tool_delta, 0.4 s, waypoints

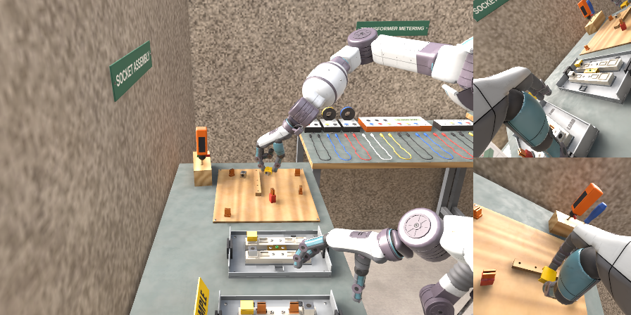R 113 648 1345, -1 100 1, -96 -1 28, 10, tips 21 35 153, 24 78 154, 9 54 82. L 204 622 708, -31 95 6, 80 30 -52, 119, tips 22 14 152, 30 -130 154, 6 -130 154. Base. Camera 1592, -1 41 91, 100 1 0

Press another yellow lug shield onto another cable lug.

R570490490500501464490t501513496i502487496m500501496 L499499500i500500500 B501499500
